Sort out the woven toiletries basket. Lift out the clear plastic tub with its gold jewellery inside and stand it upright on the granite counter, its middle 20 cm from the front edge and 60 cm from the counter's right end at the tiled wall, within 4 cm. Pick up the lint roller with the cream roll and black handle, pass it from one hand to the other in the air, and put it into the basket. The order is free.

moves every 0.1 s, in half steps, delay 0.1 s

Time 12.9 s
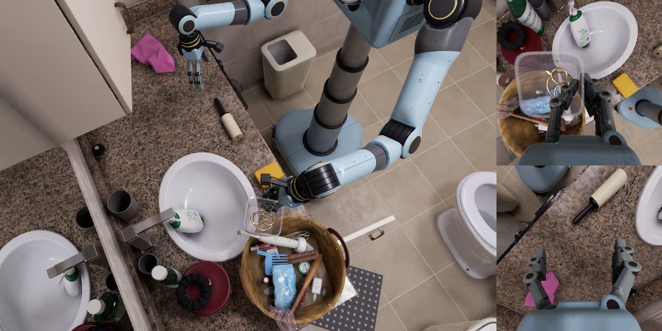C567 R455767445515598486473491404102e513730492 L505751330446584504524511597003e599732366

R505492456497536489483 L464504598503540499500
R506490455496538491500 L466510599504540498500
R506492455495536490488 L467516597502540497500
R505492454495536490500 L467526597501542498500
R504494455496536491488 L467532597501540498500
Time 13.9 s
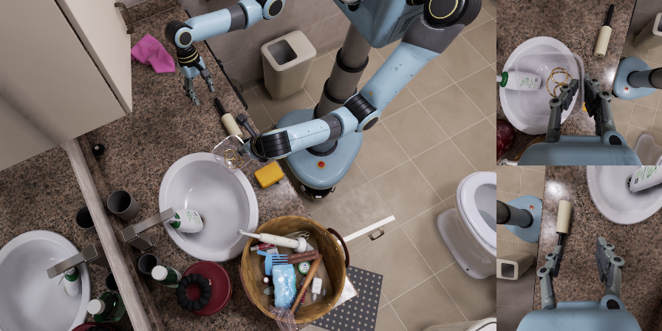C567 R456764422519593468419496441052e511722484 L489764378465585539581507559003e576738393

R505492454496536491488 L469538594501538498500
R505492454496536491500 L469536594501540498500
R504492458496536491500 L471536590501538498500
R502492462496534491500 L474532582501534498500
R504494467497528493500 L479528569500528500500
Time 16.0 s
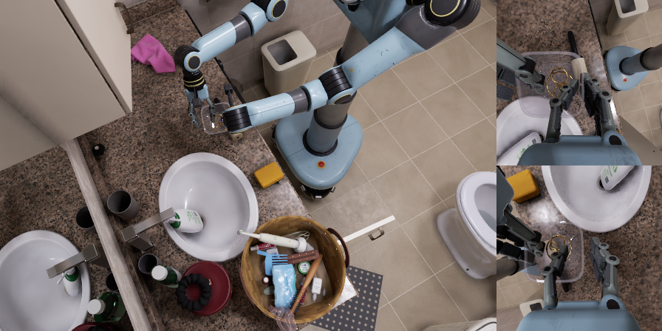C567 R457774404512590458402503479040e512717478 L480777409487585551598504518003e561732409

R501510498
R501504498
R500500500
hold
R502500501500500500460
hold
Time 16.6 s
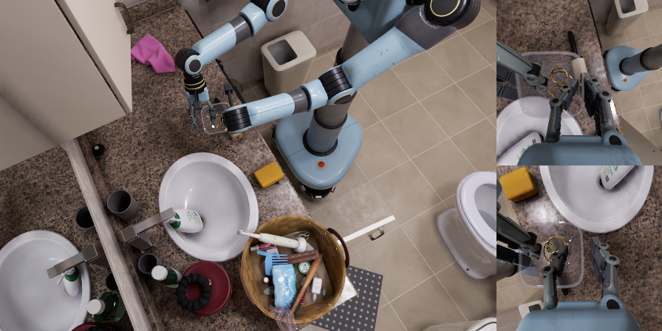C567 R457776403511590458402502479040e512717478 L480777409487585551598504518003e561732409

hold
R500498500
hold
hold
hold
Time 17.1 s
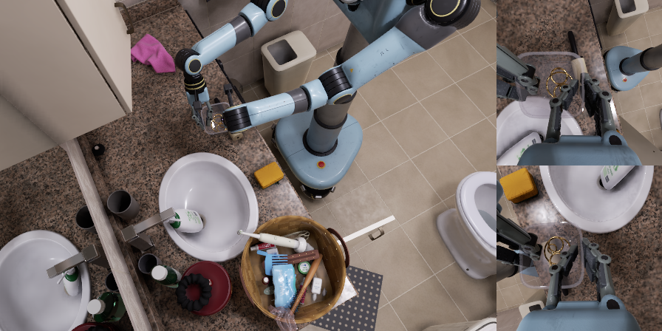C567 R457776403512590458402503479003e512717478 L480777409486585551598504519003e561732410

hold
L503498499500502500532
hold
hold
hold
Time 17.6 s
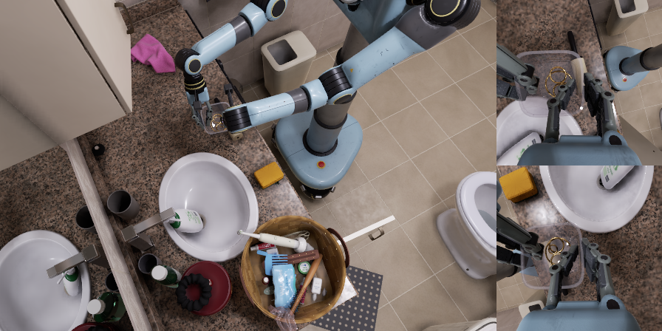C567 R457776403511590458402502479003e512717478 L480777409487585551598504518028e561732409

hold
hold
L501494498
L501484494
L503470490500500500503
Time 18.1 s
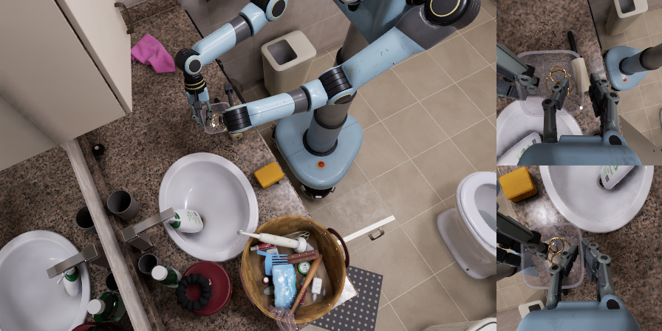C567 R457776403511590458402502479003e512717478 L480776409487585551598504518038e561732409

L504454486500498500500
R499500502500502500500 L505446480500494500509
R496502507500506500500 L507444474500488500500
R490506513497512501500 L508454472501482498507
R481508519495520501500 L507468469501474498500
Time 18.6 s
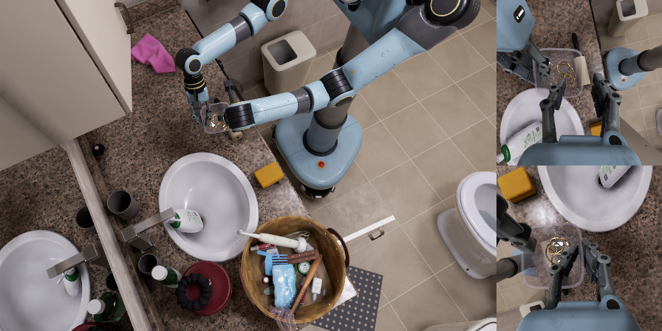C567 R456776404509590457402502483003e513719479 L481763403483585550597504526053e562732406

R475514527493526500500 L505480468501466498507
R467516531491532499500 L506488466501462498500
R465520535491536499500 L505490468501462498507
R462520536490538501500 L506492466502462497500
R464520537490536501500 L505492465501462498506
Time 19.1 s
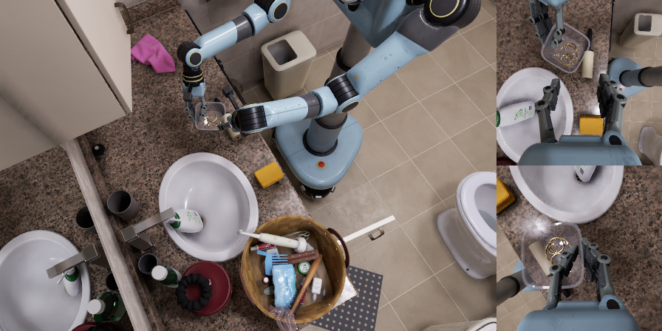C567 R448781412496586450401502510003e516728486 L482760394470585543584502555066e567736403

R464518537488536500500 L506492466501462498500
R464520537490538501500 L505492468499464497500
R464520537490538501500 L505492473499468497500
R465522535491536499500 L504494479501474498500
R466526533491532499500 L502496485500482500500
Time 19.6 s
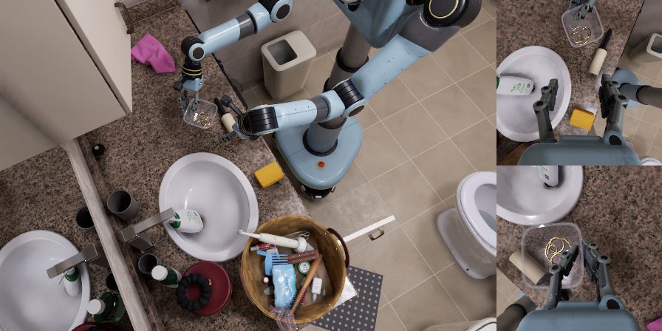C567 R439786422479582446409504541003e519735494 L483758387460586533564500577072e571738402

R473532526493526500500 L501498491500490500500
R483542520495520501500 L502500497
R490546513497512501500
R497548505
R499540502500502500500
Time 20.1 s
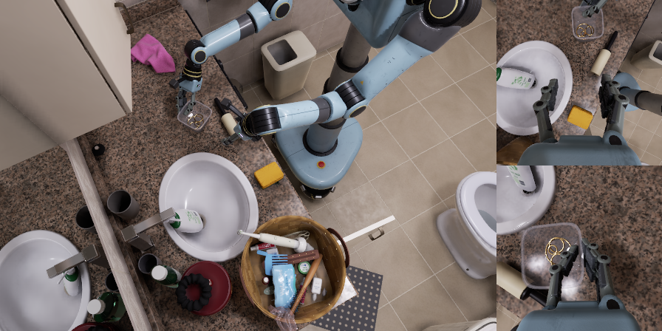C567 R435797426471579446416506554003e518736497 L483758386459586531560500580072e572739401

R502532501
R502520501
R502512501
R502506501500500500530
hold
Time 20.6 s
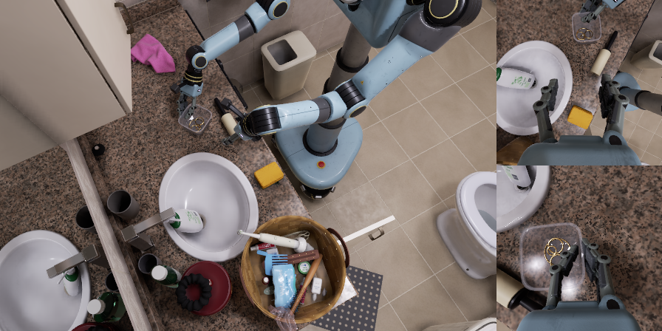C567 R435801426471579447416506555005e517735496 L483758386459586531561500580072e572739401

hold
hold
hold
hold
hold
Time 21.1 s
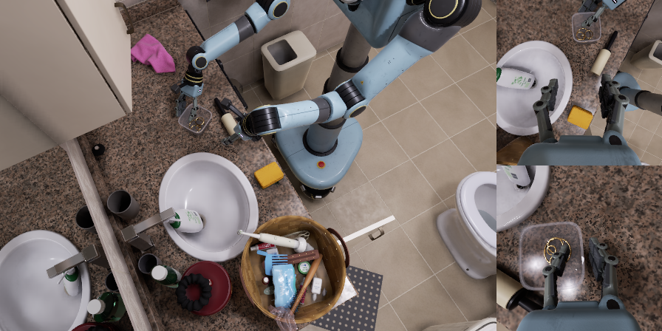C567 R435802426471579447416506555036e517735497 L483758386459586531561500580072e572739401

hold
R501490503
R502480504
R505466508
R508456510
R509448512502494501500
R515448514501490503503
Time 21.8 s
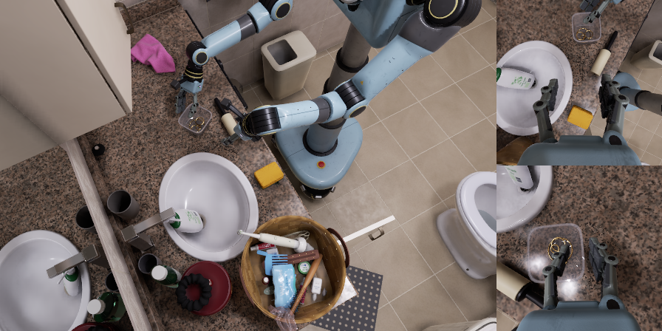C567 R436795428471579447416506554036e521739499 L483758386459586531561500580072e572739401

R519458514502482504500
R526472516504476505503
R531482514506470506500
R537492516505466508500
R537496516506462509500
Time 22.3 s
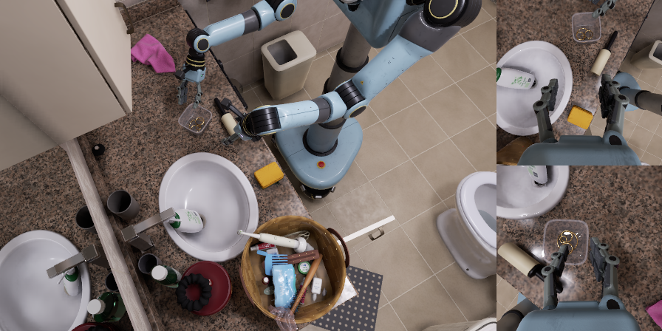C567 R442787431478580445407500538040e525742502 L483758386459586531561500580072e572739401

R537498516506462509503
R538494514506462509500
R538496514505462508500
R537496516506462506500
R537496516508464507500
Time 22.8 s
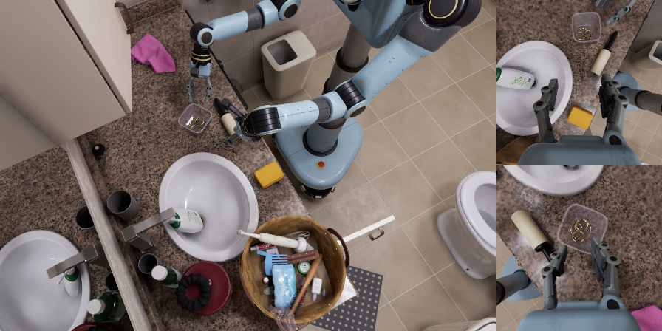C567 R452786435490582444401491506043e528744505 L483758386459586531561500580072e572739401

R537498516506464509500
R537498516506462509503
R537496516505462508500
R537494516506464506500
R534496514506468506500
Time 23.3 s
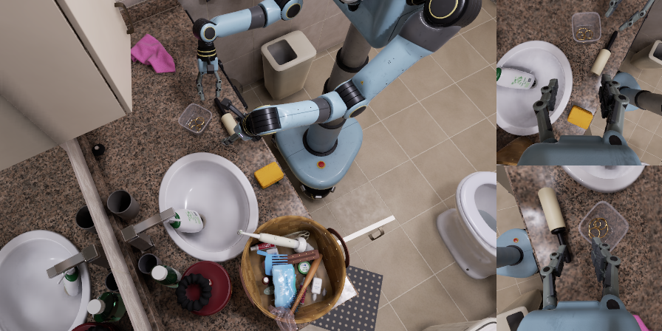C567 R461785439501585447405485473046e531746506 L483758386459586531561500580072e572739401

R528498512506472506500
R521498508504480505500
R513498506503488502500
hold
R502498501500498500500
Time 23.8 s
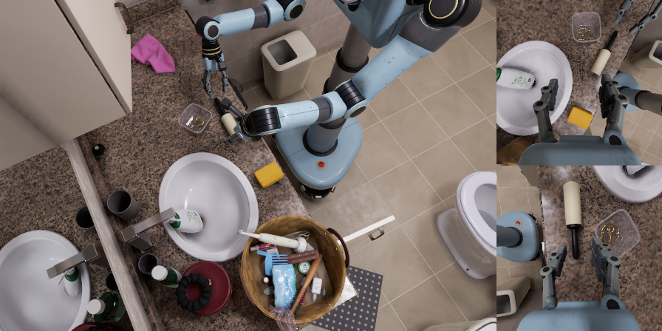C567 R467785441507587451412482456046e532747506 L483758386459586531561500580072e572739401

hold
hold
hold
R501508498
R502518497
R501532494500498500500
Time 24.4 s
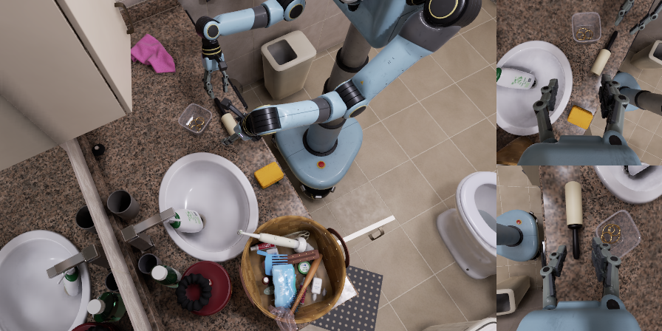C567 R467786441507587451412483455046e532747506 L483758386459586531561500580072e572739401

R502542492
R502552489
R503558490
R502556492500498500500
R503548495
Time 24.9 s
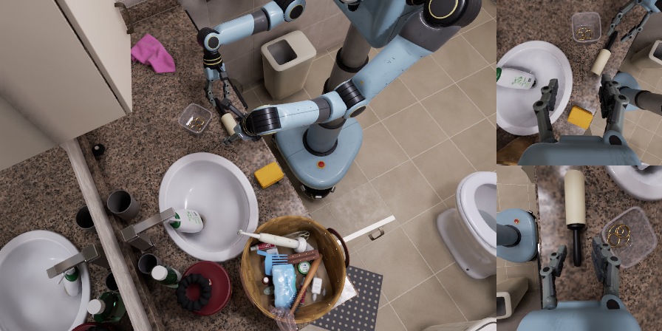C567 R467798438508587451413483454046e532746505 L483758386459586531561500580072e572739401

R501536498
R502526501
R500516500
R500510500
hold
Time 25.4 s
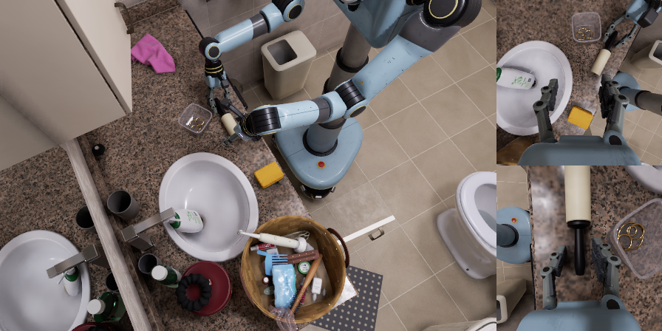C567 R467806438509587451413483454046e531746504 L483758386459586531561500580072e572739401

hold
R500498500500500500460
R500500500500500500460
R500500500500500500460
R502498501500500500467
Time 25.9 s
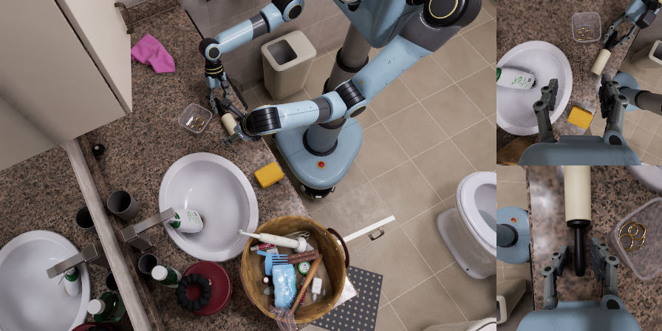C567 R467806437509587451413483454026e531746504 L483758386459586531561500580072e572739401

hold
hold
R500500500
hold
hold
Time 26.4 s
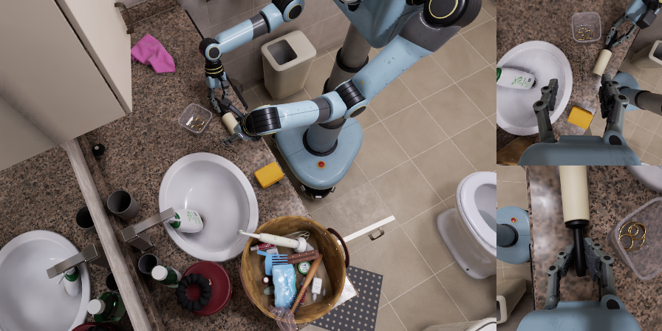C567 R467806438509587451413483454016e531746504 L483758386459586531561500580072e572739401

hold
R500488500 L499500502497504501500
R500478500 L499500502495508504500
R501460498 L496502502492514505500
R502448497501502498500 L495504501490518508500
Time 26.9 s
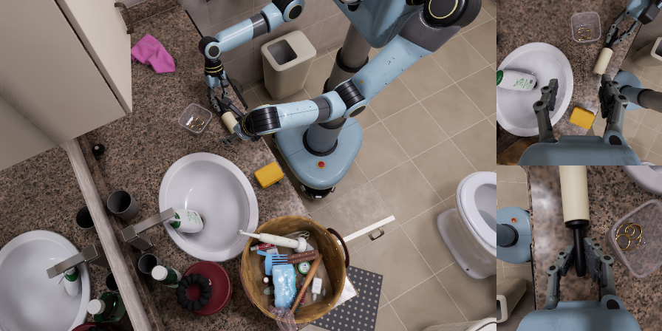C567 R467802438509587452413483454016e532746504 L483758386459586531565503576072e572739402

R501438487503506495500 L491506504487524511500
R499438474505510489500 L491508504484528511500
R498442457506516483500 L489508503481530512500
R497450447508520479500 L489508503483532513500
R498458438510522476500 L488508504483532513500
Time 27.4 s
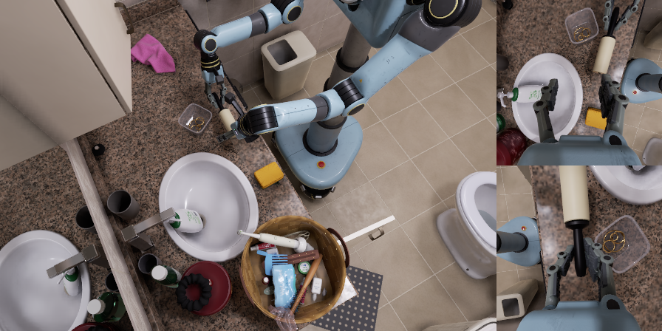C567 R467788430513588454407494463016e528741497 L480761387458586529580520557072e571739403

R497462435511524474500 L488506504483532513500
R500466439510524476500 L489506503483530513500
R500472451508520479500 L489506503483530513500
R500478465506514487500 L491506504484526511500
R498484476502510492500 L493504503488522509500
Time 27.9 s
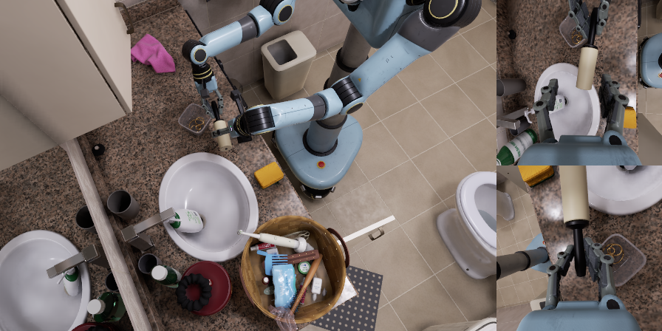C567 R466781416522588458403515481016e519730486 L477762387456585529588536530072e570738405

R500492488500506496500 L496504502491516506500
L497502501492512505500
L499500502
hold
hold
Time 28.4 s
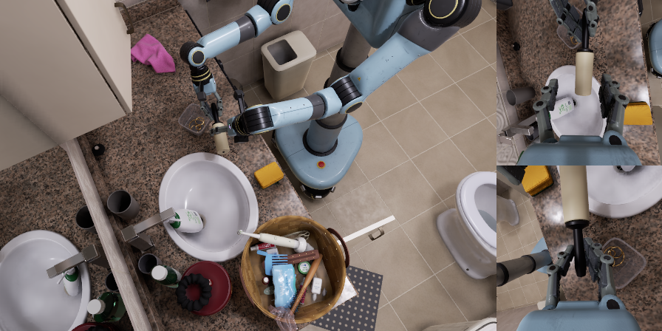C567 R466780415523588458403517483016e518728485 L476763388455585528589541520072e570738405

hold
L499506502
L495516504
L493532508502502501500
L489542510
L487552511502502501500
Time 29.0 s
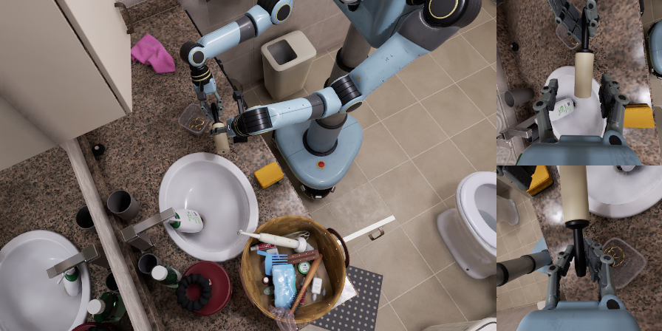C567 R466780415523588458403517483016e518728485 L475768389455585529589541520072e570738406

L484554511
L487548511502500501500
L488536509
L492522505
L496512502500500500500
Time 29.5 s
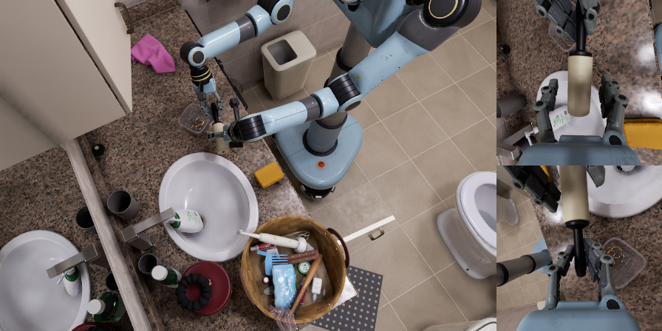C567 R466780415523588458403517483016e518728485 L471779391455584531589541520072e569738407

L499504502
hold
hold
L502498501500500500460
L502500501500500500460
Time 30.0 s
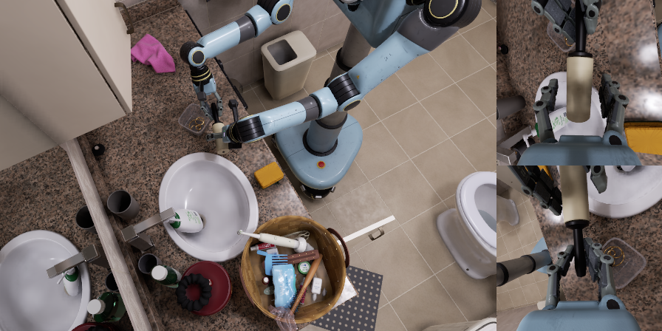C567 R466780415523588458403517483016e518728485 L471781392455584531589541520072e569738407

L500500500500500500460
L500500500500500500460
L500498500500500500460
L502498501500500500460
hold
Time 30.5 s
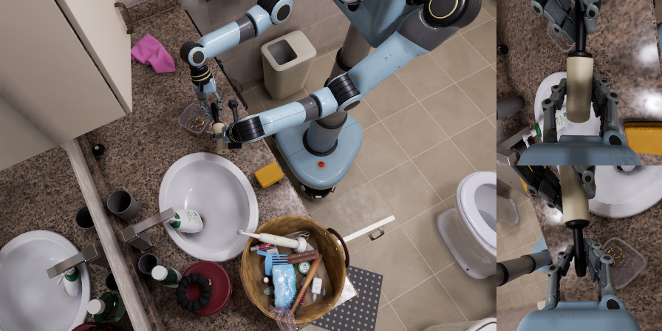C567 R466780414523588458403517483016e518728485 L471781392455584531589541520039e569738407

hold
hold
hold
R500500500500500500531
hold
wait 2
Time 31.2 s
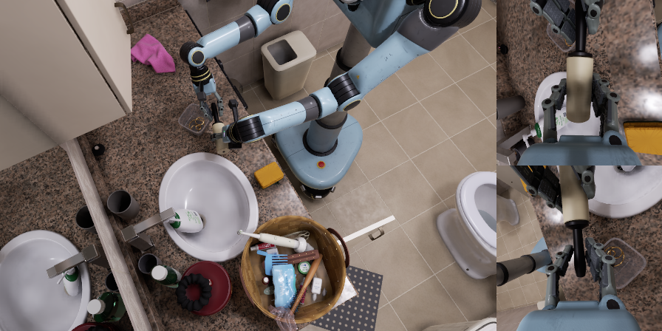C567 R466780414523588458403517483036e517728485 L471781392455584531589541520039e569738407

hold
R502498501
R501494503
R499484506
R494470510 L502496497
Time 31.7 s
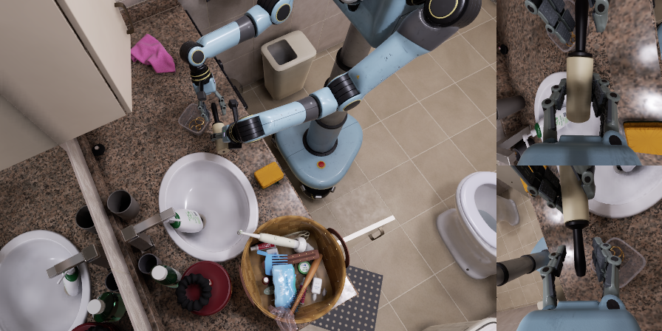C567 R465779415523588458403517483047e518728485 L471781392455584531589541520039e569738407

R491456518 L508490491
R488448528499502502500 L518482478
R486446538498504503500 L529476464500496500500
R485452547496506507500 L538468448503492499500
R485462556495508509500 L547464435505484499500
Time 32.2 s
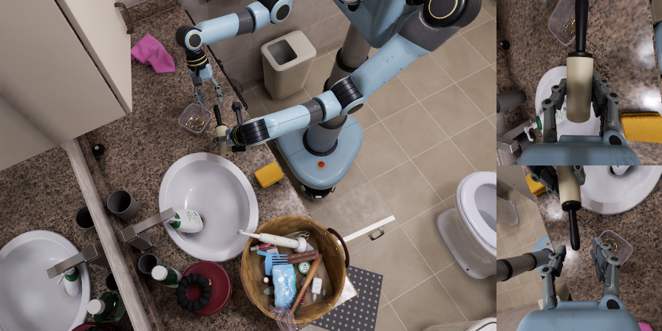C567 R462766423519588456402514485047e518732489 L476776385454584530589540522039e572739403

R485474563494508510500 L553466424509478496500
R487478564493510512500 L557470418511472497500
R488482563493510512500 L557470413512466496500
R487486556494508510500 L560472412512464496500
R490490543496506507500 L557472413512464496500
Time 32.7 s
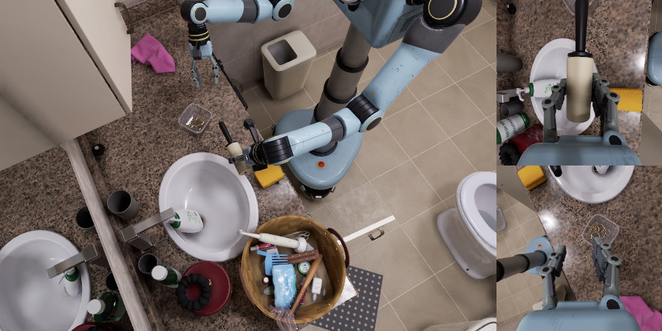C567 R459761438506586450400503493047e522740502 L489768363450583525581534548039e584740387

R494492529497504505500 L557474413512464496500
R497496517 L558474411512464496500
L560474412512464496500
L559478414512464496500
L555482417512464496500
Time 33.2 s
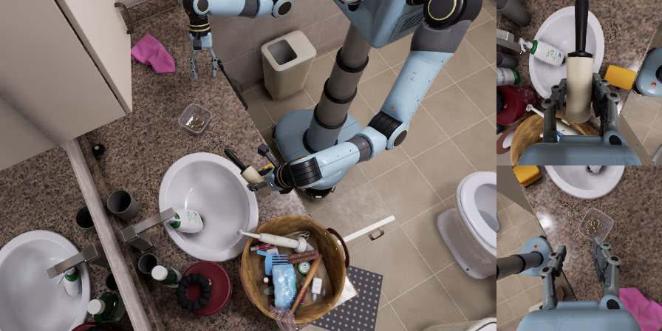C567 R458760442503586449400500495047e522742506 L503762341447583518563524574039e598736372

L554488418512464496500
L554492423511462497500
L554496423511462497500
L553498424512464496500
L551498423512464496500
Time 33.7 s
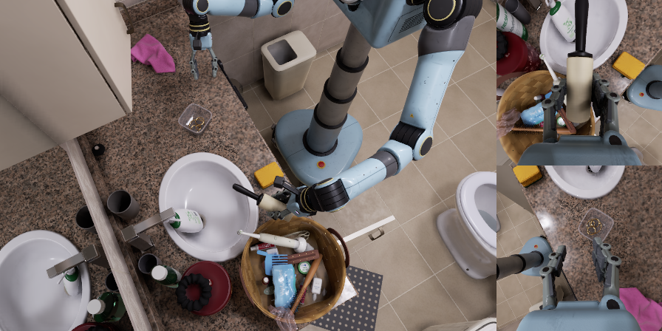C567 R458760442503586449400501495047e522742506 L516760320446583509536513592039e610729361

L551500423510464495500
L553506424509464496500
L553512424509468496500
L552526429509472496500
L549540431506476494500
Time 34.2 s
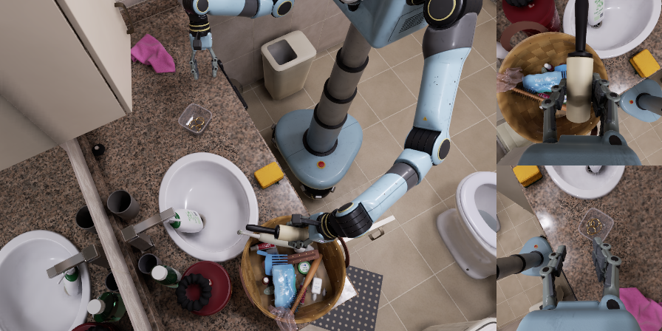C567 R458760442503586449400500495047e522742506 L529763301447585502509503600039e615723355

L541560443503482490500
L531578456503488488500
L521590473501494487500
L510592487500498488500
L504582498499498490500
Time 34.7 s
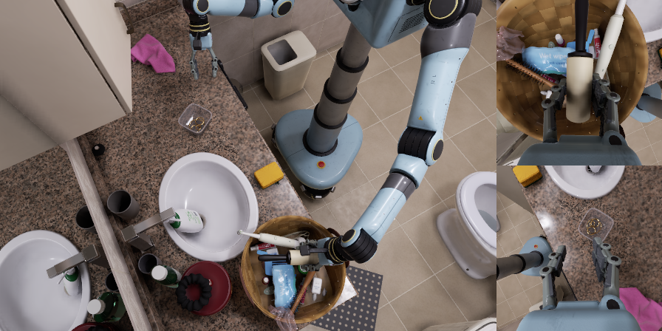C567 R458760442503586449400500495047e522742506 L536783290455589500499499600039e607722355

L501568503
L500550504
L501536503498502499500
L499522502
L499514502
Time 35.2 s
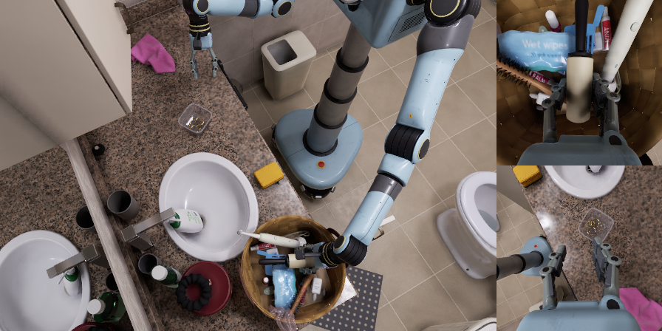C567 R458760442503586449400500495047e522742506 L536795290458591500499500600039e600721356

hold
hold
L500500500
L500500500
hold
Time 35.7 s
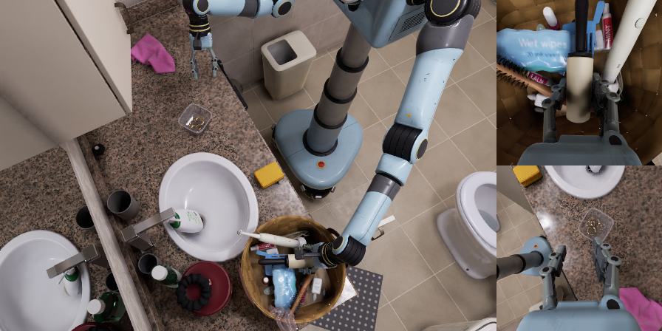C567 R458760442503586449400500495047e522742506 L536796290458591500499500600039e599721356

hold
hold
L502498501500500500516
hold
hold
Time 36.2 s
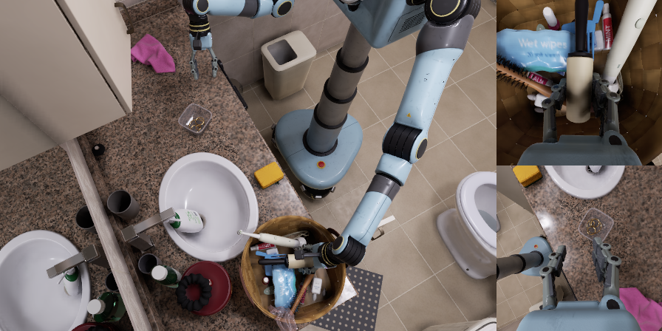C567 R458760442503586449400500495047e522742506 L536796290458591500499500600046e599721356

hold
L500498500
L500492500
L500482500500500500506
L502464501
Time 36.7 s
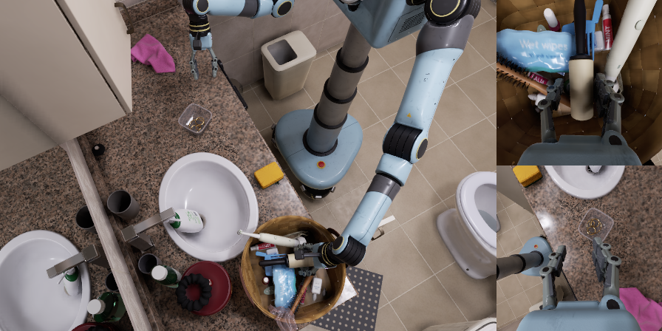C567 R458760442503586449400501495047e522742506 L536795290458591500499500600055e600721356

L502448501499500502514
L504428500500500504500
L506412501501500505509
L509398501500500507500
L509394501499500509500
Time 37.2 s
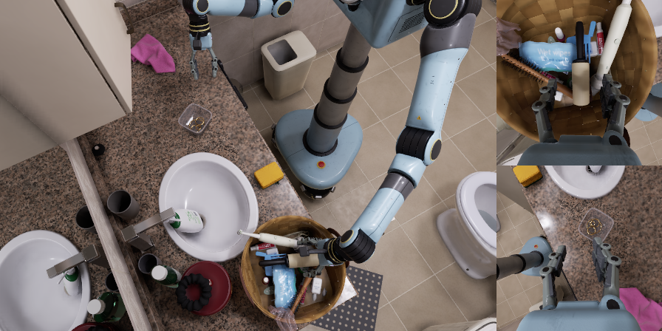C567 R458760442503586449400501495047e522742506 L537776290455589499498500600076e611722354

L509402501500502507500
L506418501500502507500
L504440500501500505500
L504460500502500504500
L502480501
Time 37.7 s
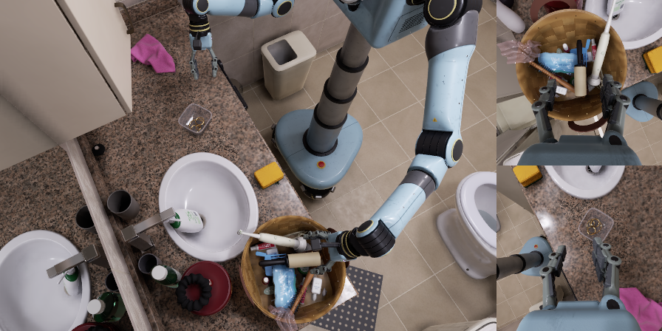C567 R458760442503586449400501495047e522742506 L539758290451587499498500600076e619717350

L502492501
hold
hold
hold
hold
